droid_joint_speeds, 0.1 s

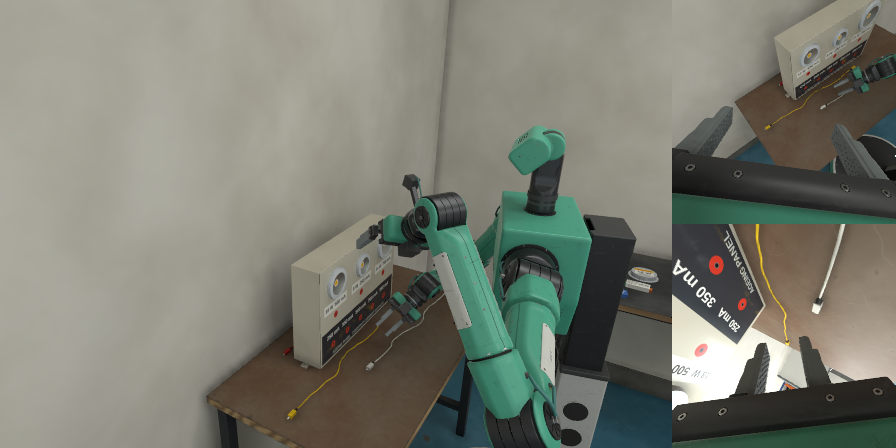R joints 22 39 -62 126 11 -50 -14, 465 -33 118, 58 56 -59, -78 18 -60, 34. L joints 14 81 42 123 -60 90 -18, 388 387 615, 56 -54 -63, -81 -54 -25, 110. Torso joints 740. Camera 206 1312 1048, 28 -88 -38, -95 -31 1

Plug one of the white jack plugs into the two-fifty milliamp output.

[0.08, -0.29, 0.05, -0.23, 0.37, -0.41, 0.29, 0.69, 0.00, 0.01, 0.00, 0.00, 0.00, 0.00, 0.00, 0.00, -0.002]
